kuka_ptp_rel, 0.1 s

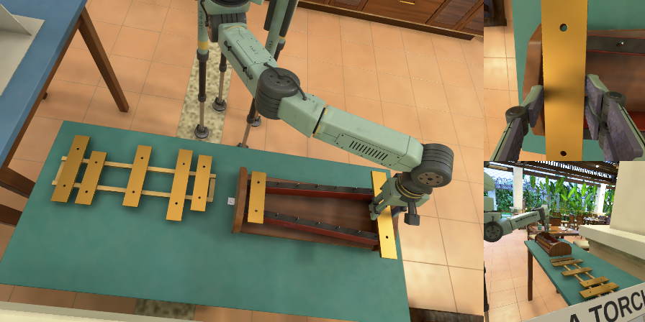R joints -38 104 -93 48 -81 84 70, 553 653 905, 7 23 -97, 30 -93 -20, 44. Torso joints 585. Base. Camera 906 266 1592, -41 -5 -91, -39 91 13

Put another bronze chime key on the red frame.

PTP_REL {A1 0.23, A2 -0.10, A3 -0.05, A4 0.65, A5 -0.07, A6 -0.22, A7 0.41}
GRIP(32.4)
